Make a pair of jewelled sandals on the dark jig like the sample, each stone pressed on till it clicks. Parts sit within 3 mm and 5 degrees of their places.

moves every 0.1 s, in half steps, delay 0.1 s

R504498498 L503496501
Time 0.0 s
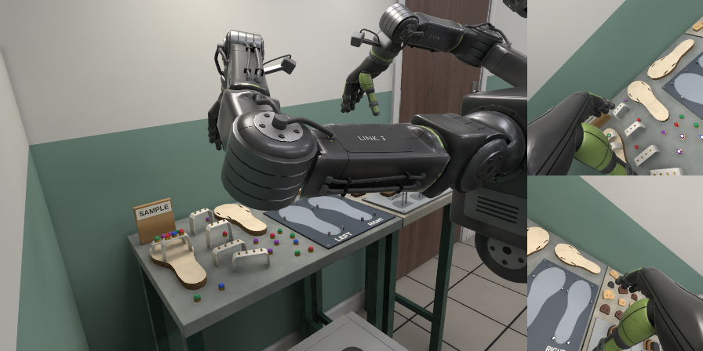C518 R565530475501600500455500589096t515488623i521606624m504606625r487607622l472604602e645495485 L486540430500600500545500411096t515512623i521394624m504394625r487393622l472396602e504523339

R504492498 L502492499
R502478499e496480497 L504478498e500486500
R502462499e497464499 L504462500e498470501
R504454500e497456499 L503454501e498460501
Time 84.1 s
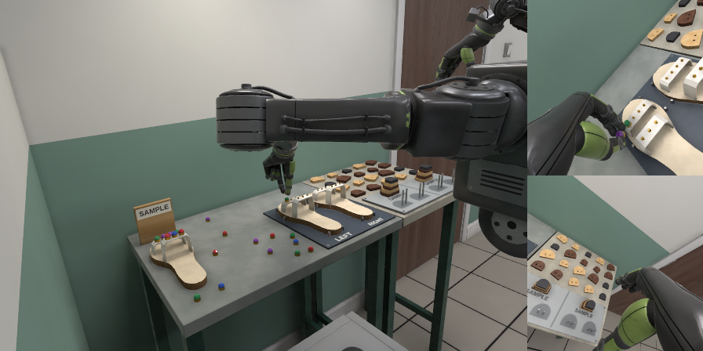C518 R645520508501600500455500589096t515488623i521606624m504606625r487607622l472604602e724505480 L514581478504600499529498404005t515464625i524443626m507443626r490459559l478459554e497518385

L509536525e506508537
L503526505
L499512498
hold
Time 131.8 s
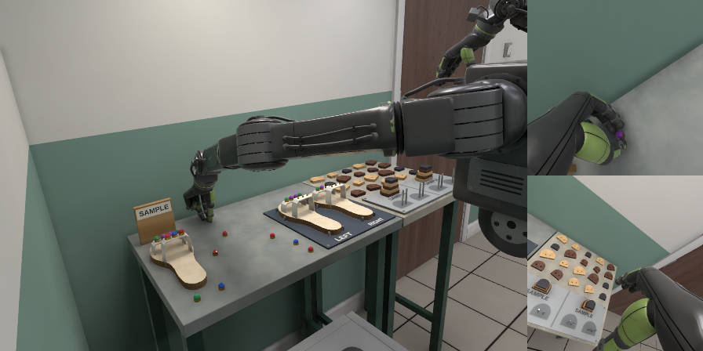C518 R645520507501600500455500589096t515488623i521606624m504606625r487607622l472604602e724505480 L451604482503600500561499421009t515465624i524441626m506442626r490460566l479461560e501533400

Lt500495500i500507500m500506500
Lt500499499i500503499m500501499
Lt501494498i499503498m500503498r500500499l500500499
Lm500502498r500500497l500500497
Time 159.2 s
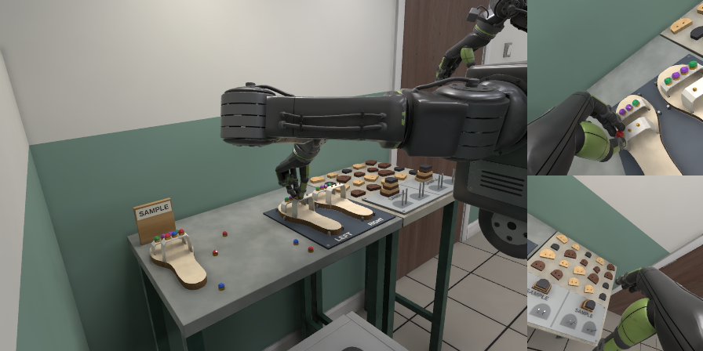C518 R645520508501600500455500589096t515488623i521606624m504606625r487607622l472604602e724505480 L520585472503600501557499418006t515464625i524443626m506443625r490459560l478460554e497518385

hold
hold
Lt501497499i500502499
L499498498t500499500i500500501m500499500
Lt500502500i500498500m500498500
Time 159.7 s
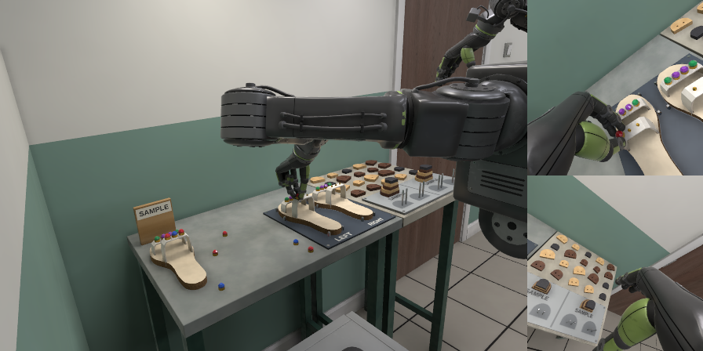C518 R645520508501600500455500589096t515488623i521606624m504606625r487607622l472604602e724505480 L520585472503600501557499418006t515464625i524443626m506443625r490458560l478460554e497518385

L501496497t500504500i500496500m500495500
L501494497t500506500i500493499m500494500r500500502l500500501
L500490500t500504500i500495499m500497500l500500502
L497482504502500499500t501502500i500498500r500500503l500500503
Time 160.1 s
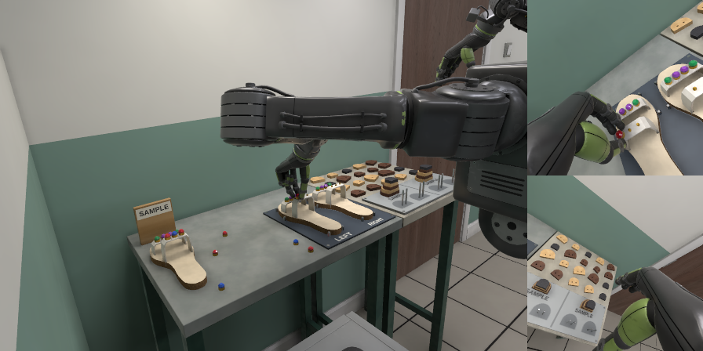C518 R645520508501600500455500589096t515488623i521606624m504606625r487607622l472604602e724505480 L520585471503600501557499418016t514469625i524438626m506438625r490459561l478460555e497518385

L494476506504500498500t501500500i500501500l500500502
L490484512504500495500r500500502l500500502
L486494516506500494500t500499500r500500502
L490500510
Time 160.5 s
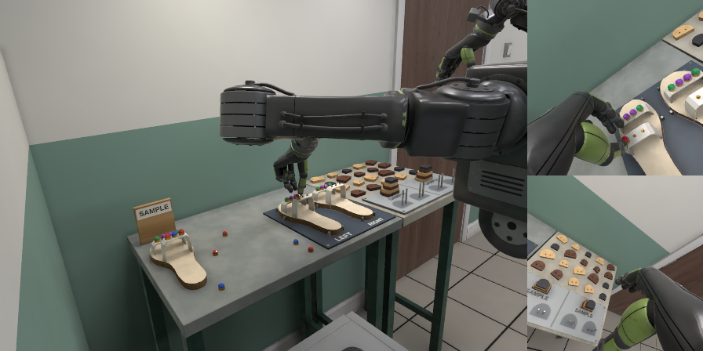C518 R645520507501600500455500589096t515488623i521606624m504606625r487607622l472604602e724505480 L519582474506600503557499418017t515469625i524437626m506438625r490459563l478460557e496517384

L496504502l501500501
L502512499r500501501
L503516496
L502520495r500501501l500501501
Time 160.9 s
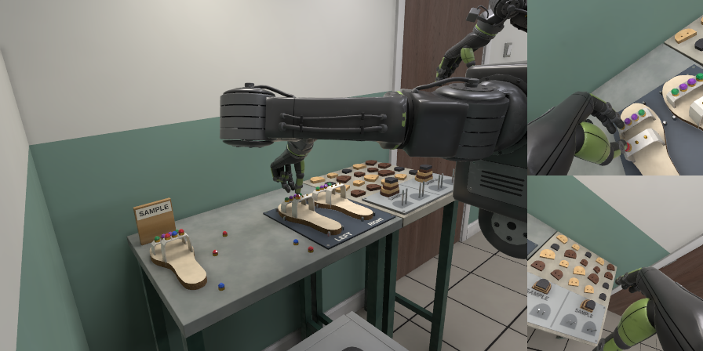C518 R645520507501600500455500589096t515488623i521606624m504606625r487607622l472604602e724505480 L518583475507600505557500418016t515468625i524438626m506438625r490459565l479460559e496518384

L500522496
L499522498t501502500
L497522499
hold
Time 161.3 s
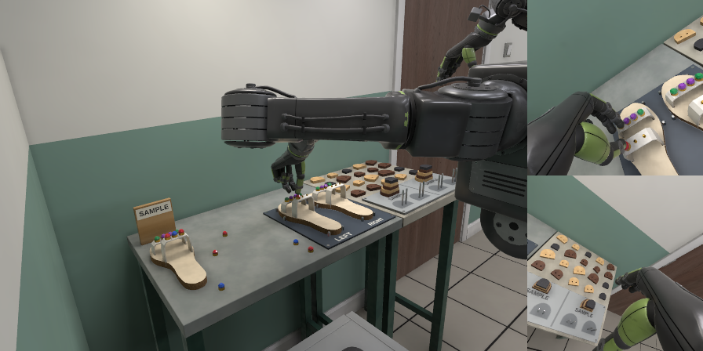C518 R646520507500600500455500589096t515488623i521606624m504606625r487607622l472604602e724505480 L518583475507600505557501418015t514467624i524438626m506438625r490460566l478461559e496518384

L498518496t502502501
L498500496t502502501
L498482496
L499480498t501502501
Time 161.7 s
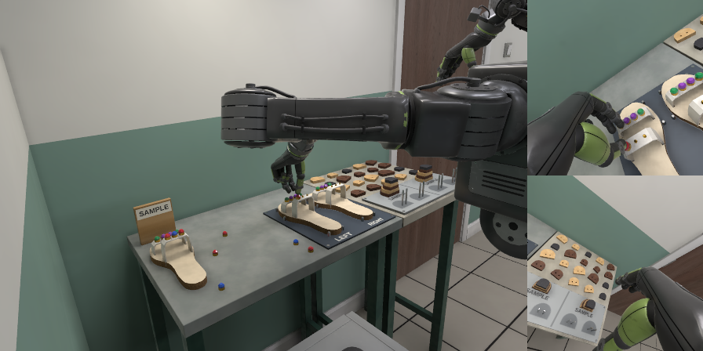C518 R645520507501600500455500589096t515488623i521606624m504606625r487607622l472604602e724505480 L518582475507600504557499418016t516469624i524438626m506438625r490460566l478461559e496518384

Lt499500500
L503496496t499499500
hold
L502496499
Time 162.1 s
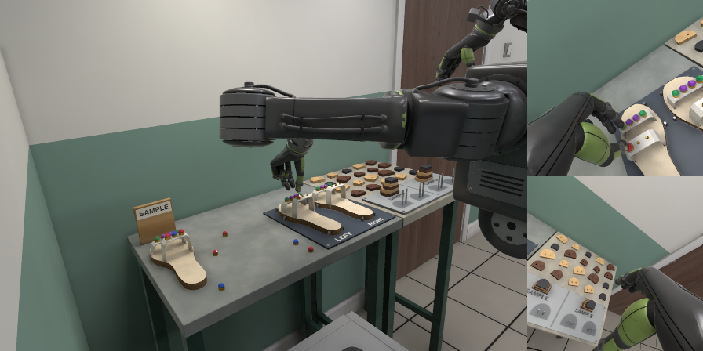C518 R645520507501600500455500589096t515488623i521606624m504606625r487607622l472604602e724505480 L518580475507600505557500418017t515469625i524438626m506438625r490460566l478461559e496518384

L501488497e501490502
Re499504503 L500480491e500486491
L497488468500508500500
L496504441498516501500
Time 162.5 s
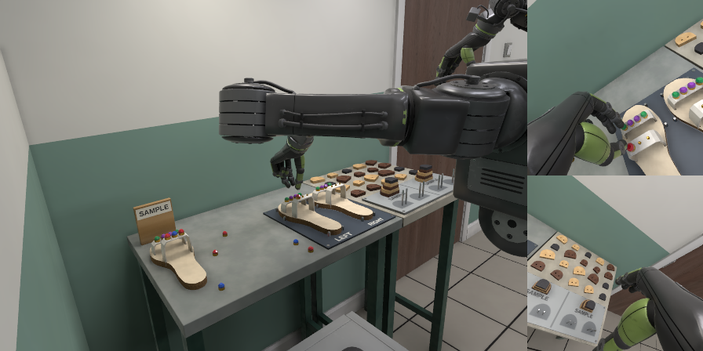C518 R645520508501600500455500589096t515488623i521606624m504606625r487607622l472604602e724505480 L518578474507600505557500417016t515469624i524438626m506438625r490460566l478461559e496516380

L494520417499520503500
L493538402497524504500
L494544399497526504500
L495546405499526503500
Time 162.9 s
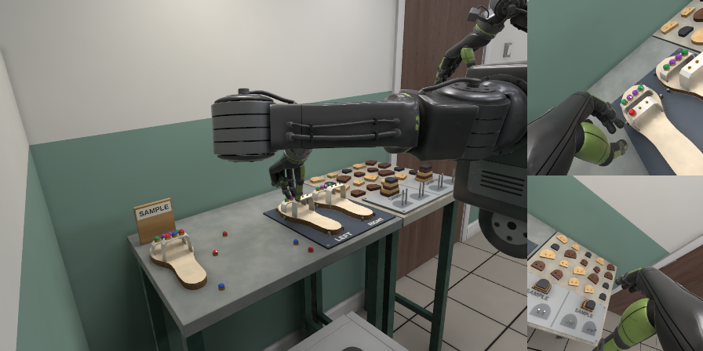C518 R645520507501600500455500589096t515488623i521606624m504606625r487607622l472604602e724505480 L516584455505600502542500409016t515469624i524438626m506438625r490460566l478461559e497521358

L496550425498520501500
L498552449498512501500
L499544473498506501500
L502530490
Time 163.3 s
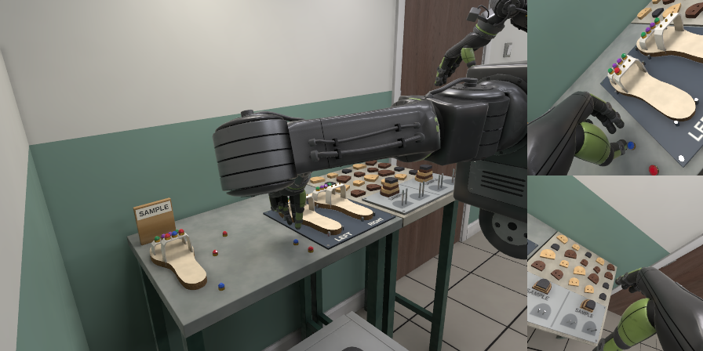C518 R645520507501600500455500589096t515488623i521606624m504606625r487607622l472604602e724505480 L515596440503600500530499405016t515469624i524438626m506438625r490460566l478461559e500525346

L502514499
hold
hold
hold
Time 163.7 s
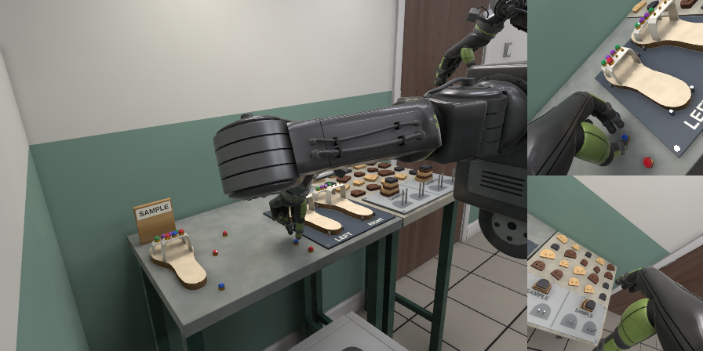C518 R645520507501600500455500589096t515488623i521606624m504606625r487607622l472604602e724505480 L515599440503600500530499405016t515469624i524438626m506438625r490460566l478461559e500525347

L499508498500502500500
L496520497498502501500
L499526498
L500522500t500495500i500506500m500505500
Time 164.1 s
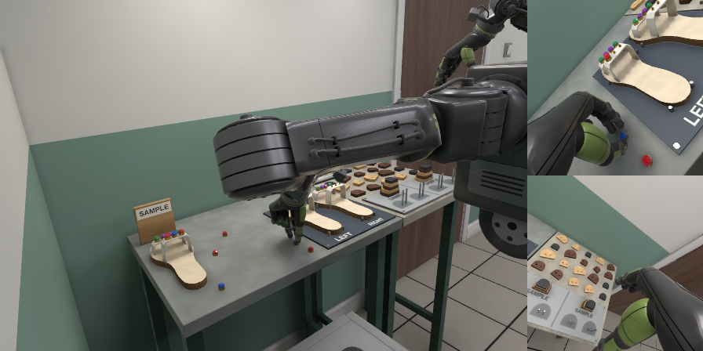C518 R645520507501600500455500589096t515488623i521606624m504606625r487607622l472604602e724505480 L515602439503600499529498404016t515469624i524438626m506438625r490460566l478461559e499525348

L502514499
Lt500495500i500507500m500505500
L501502497t500495500i500507500m500505500
Lt500500499i500502499m500505500
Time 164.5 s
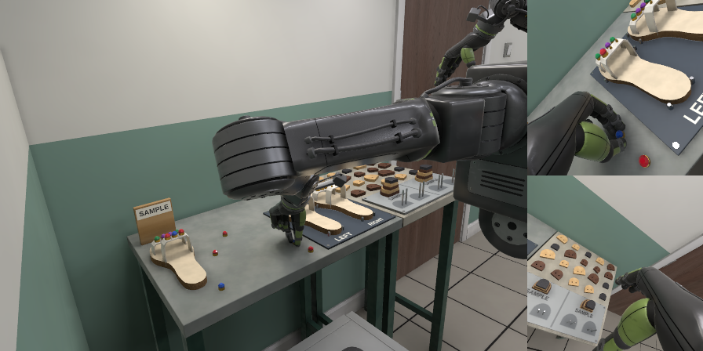C518 R645520507501600500455500589096t515488623i521606624m504606625r487607622l472604602e724505480 L515604440503600500529499404007t515465625i524443627m506443626r490460566l478461559e499526349

Lt500497499i499504498m500501499
Lt501492498i499505498m500501499r500500499l501500499
Lt501491498i499504499r500500497l501500497
L501500497t501493498
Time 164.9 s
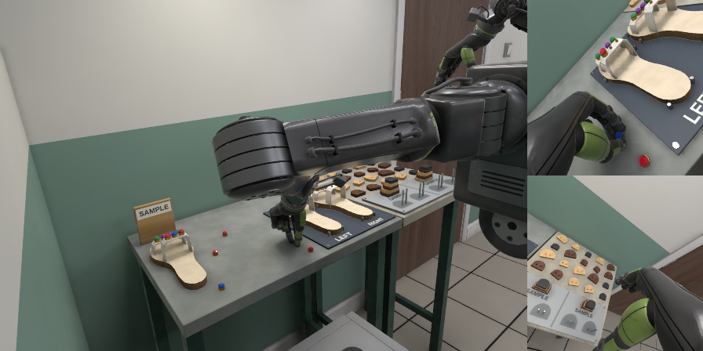C518 R645520507501600500455500589096t515488623i521606624m504606625r487607622l472604602e724505480 L515604439503600500529499404005t515465625i524445626m506444625r490460565l479461558e499526349

L501492497m500502499r500500497
L500482500r500500497l500499498
L502460508
L506442515
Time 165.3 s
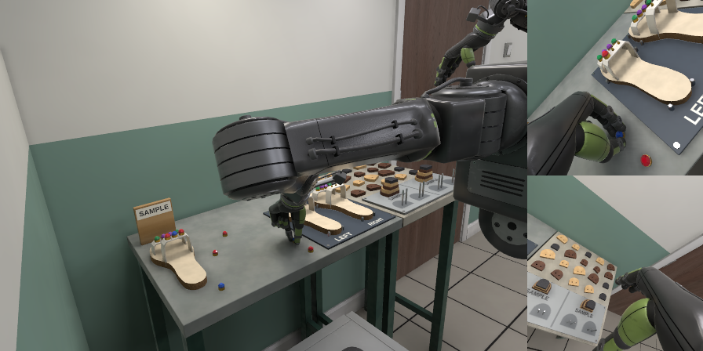C518 R645520507501600500455500589096t515488623i521606624m504606625r487607622l472604602e724505480 L515600440503600499529498404005t515465624i524444626m506444625r490460561l479460555e500525348

L510434536r500499499l500500499e490484528
Re502498499 L515434558e484476556
L520440576
L523448585
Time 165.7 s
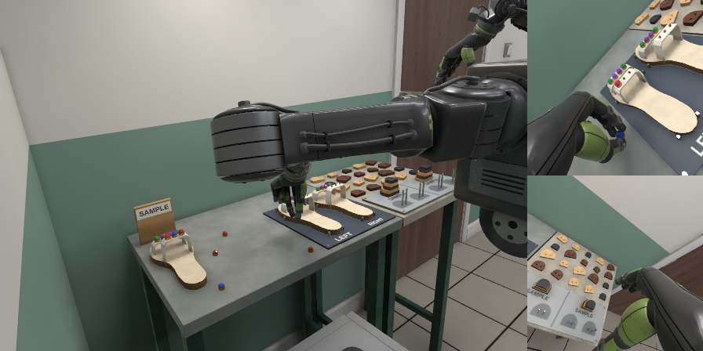C518 R645520507501600500455500589096t515488623i521606624m504606625r487607622l472604602e724505480 L518586452503600499529498404005t515465624i524444626m506444625r490459560l478460554e497521358

L522452588
L522460584
L519482569e503480578
L516506551
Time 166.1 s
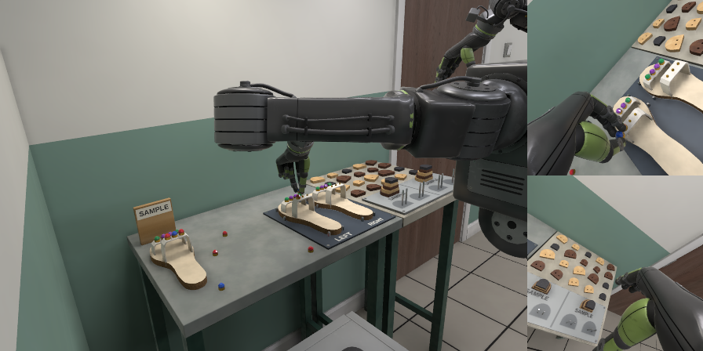C518 R645520508501600500455500589096t515488623i521606624m504606625r487607622l472604602e724505480 L522579470503600499529498404005t515465624i524444626m506444625r490459560l478460554e496516378

L510516527
L504518507
L499510498
hold
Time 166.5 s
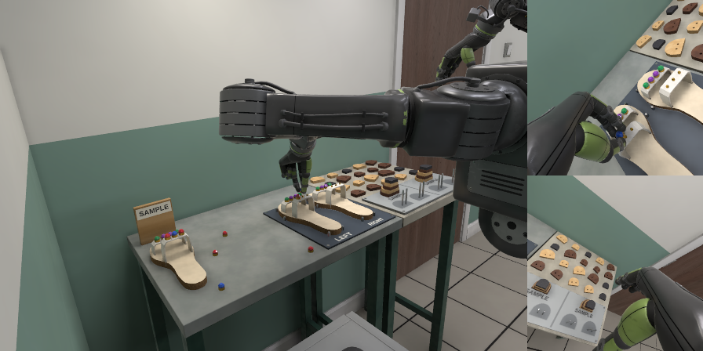C518 R645520507501600500455500589096t515488623i521606624m504606625r487607622l472604602e724505480 L523582474503600499529498404005t515465624i524444626m506444625r490459560l478460554e496516383

hold
hold
L503506501
L503514501500498500500
L502514499
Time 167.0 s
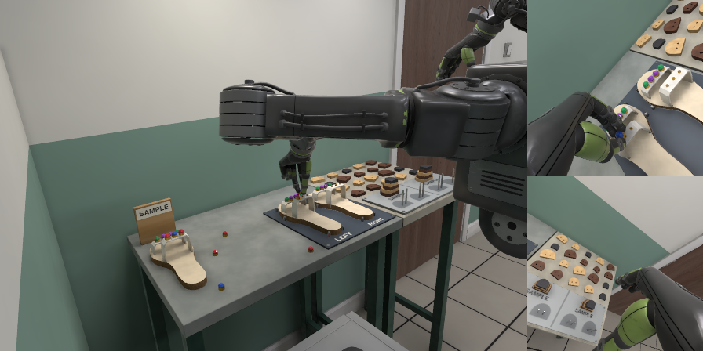C518 R645520507501600500455500589096t515488623i521606624m504606625r487607622l472604602e724505480 L524584474503600499529498404005t515465624i524444626m506444625r490459560l478460554e496517384

L502510499
L501506497
hold
hold
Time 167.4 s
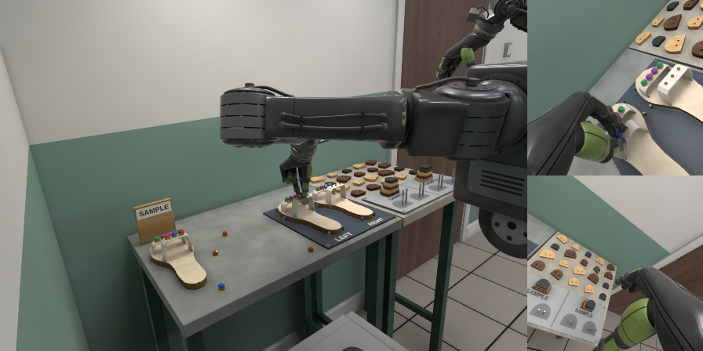C518 R645520507501600500455500589096t515488623i521606624m504606625r487607622l472604602e724505480 L524585474503600500530499405005t515465624i524445626m506444625r490459560l478460554e496518384

hold
L501500497t501497499i499502499m500501499
L501498497t500499500i500499500m500500501
Lt500502500i500498500m500498500
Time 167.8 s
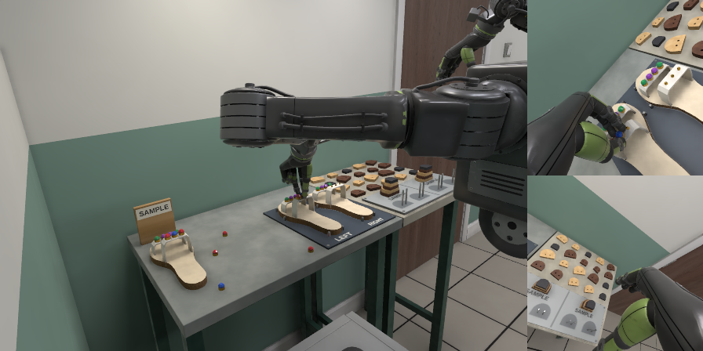C518 R645520508501600500455500589096t515488623i521606624m504606625r487607622l472604602e724505480 L524585474503600499530499405006t515465624i524444626m506444625r490459560l478460554e496518384

L499496498t500504500i500496500m500496500
L499494498t500505500i500492500m500494500r500500502l500500501
L500490500m500495500l501501502
L499482503502500499500t500501500i500497500l501501504
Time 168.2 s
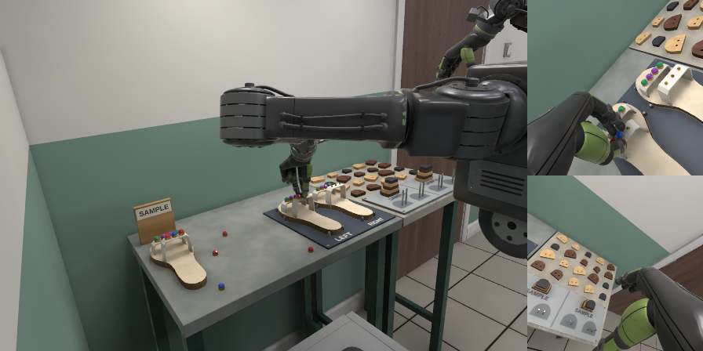C518 R645520508501600500455500589096t515488623i521606624m504606625r487607622l472604602e724505480 L524585474503600499530498405015t515469625i524438626m506439625r490459561l478460555e496518384

L498476508503500496500r500500502
L494484514503500494500r500500502l500500502
L492494520503500494500t500499500r500500502l500500502
L495502512r500500502
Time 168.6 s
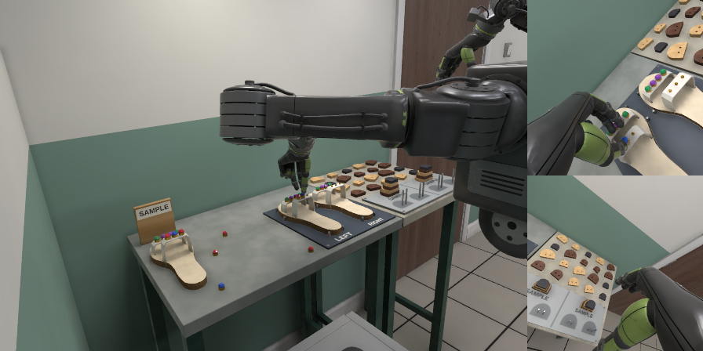C518 R645520507501600500455500589096t515488623i521606624m504606625r487607622l472604602e724505480 L523582477506600501530499405017t515469625i524437626m506437625r490459564l479461558e497517384

L499506503501500497500
L502510499r500500502
L501516497
L500520496t501500500
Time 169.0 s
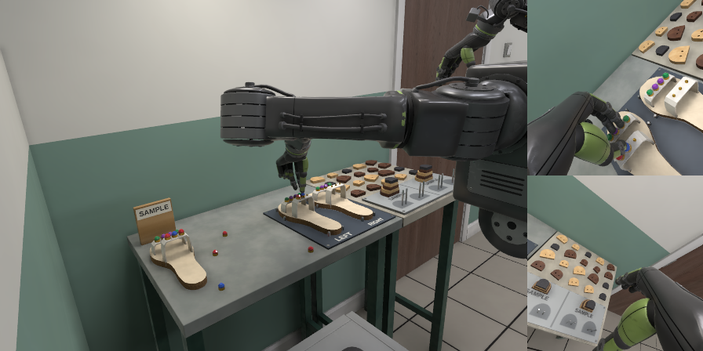C518 R645520507501600500455500589096t515488623i521606624m504606625r487607622l472604602e724505480 L522583478508600502530500405016t514469624i524437626m506437625r490459566l479461560e497518385

L500522496
hold
L499522498
hold
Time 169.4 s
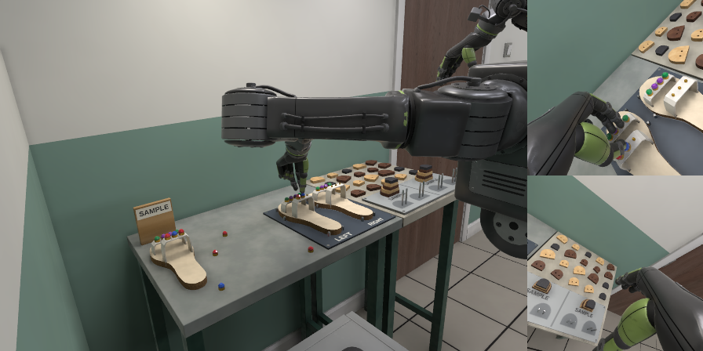C518 R646520507500600500455500589096t515488623i521606624m504606625r487607622l472604602e724505480 L523583478508600502530500404016t514468624i524437626m506437625r490459566l479461560e497518385

L499518498t502501501e501498506
L498502496
L499484498
L501482497t502501500
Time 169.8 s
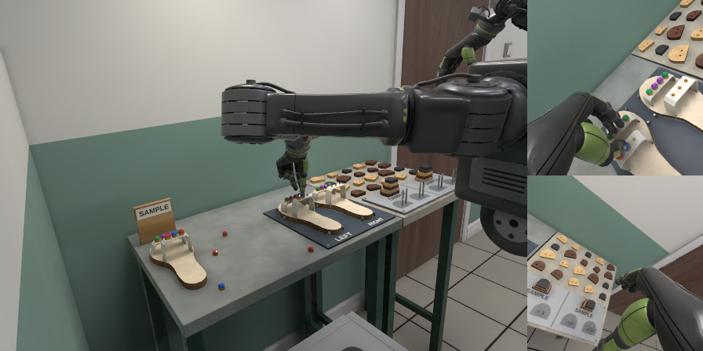C518 R645520507501600500455500589096t515488623i521606624m504606625r487607622l472604602e725504480 L522582478508600501530499405016t515469625i524437626m506437625r490459566l479461560e497516385

L501486497t500501500
Lt499500499
Lt499500500
hold
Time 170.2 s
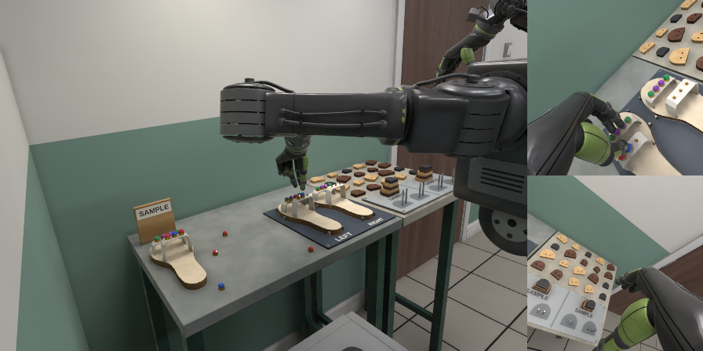C518 R645520507501600500455500589096t515488623i521606624m504606625r487607622l472604602e725504480 L522580478508600502530499405017t516469624i524437626m506437625r490459566l479461560e497516384

L500490500
L500480496
L501472481501504502500
L502470465501510502500
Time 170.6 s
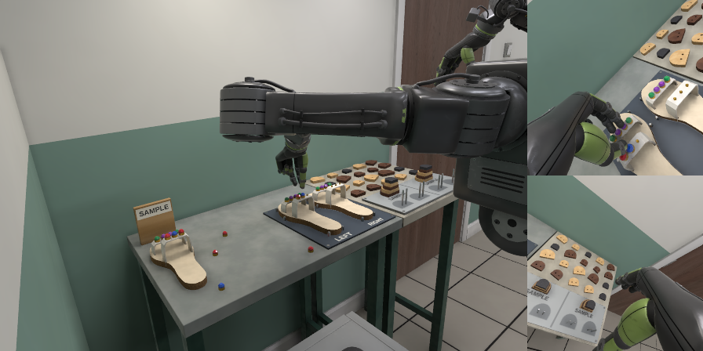C518 R645520508501600500455500589096t515488623i521606624m504606625r487607622l472604602e725504480 L522578478508600502529499404017t515469625i524437626m506437625r490459566l479461560e496515382

L502492440499516503500
L503520419499522503500
L503536412499524503500
L502540410499524503500
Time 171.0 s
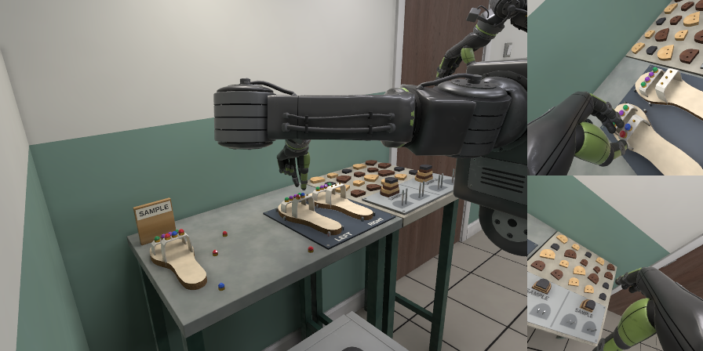C518 R645520507501600500455500589096t515488623i521606624m504606625r487607622l472604602e725504480 L523578464506600501516500401017t515469625i524437626m506437625r490459566l479461560e496518366

L502542410499524503500
L504540410500524500500
L505538411500524500500
L505538416498524501500
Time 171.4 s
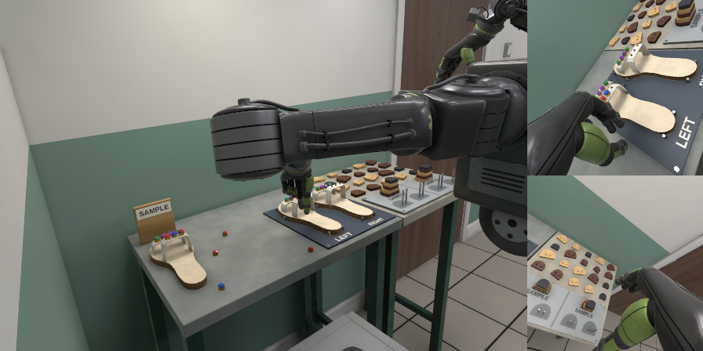C518 R645520507501600500455500589096t515488623i521606624m504606625r487607622l472604602e725504480 L523588444504600500498500400017t515469625i524437626m506437625r490459566l479461560e500523346

L503536433499520503500
L502534453498514501500
L502528474
L500520491500502500500
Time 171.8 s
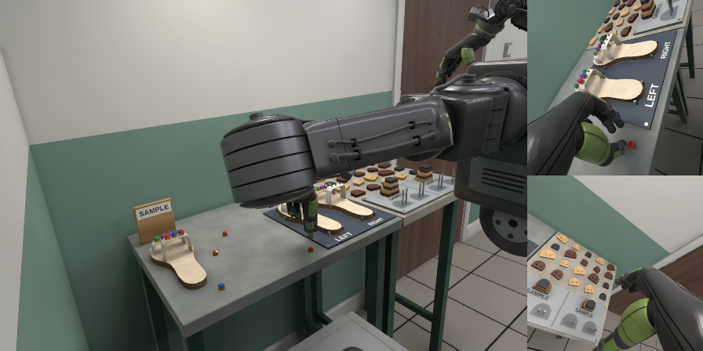C518 R645520507501600500455500589096t515488623i521606624m504606625r487607622l472604602e725504480 L524596430503600498485499401017t515469625i524437626m506437625r490459566l479461560e504524337

L499510498
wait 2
L502498499
hold
L500506500498500501500
